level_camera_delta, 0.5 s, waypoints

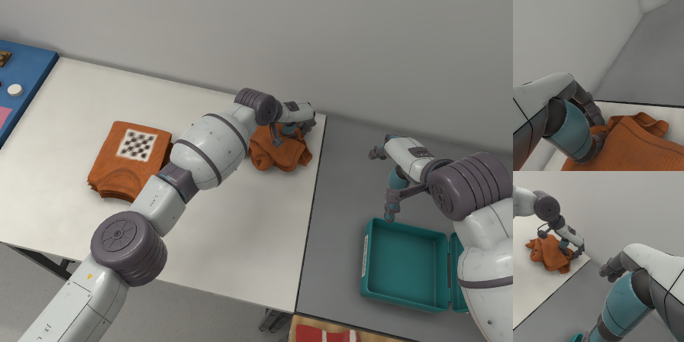R 316 697 359, 0 100 0, -3 0 100, 119, tips 21 -14 152, 30 130 154, 6 130 155. L 192 958 655, 15 98 9, -83 18 -53, 13, tips 23 -46 150, 29 -77 152, 6 -83 153. Base. Camera 986, 6 88 47, 100 -7 0

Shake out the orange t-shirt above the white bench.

R500500500 L500502500500500500487t501486496i500511497m500511498
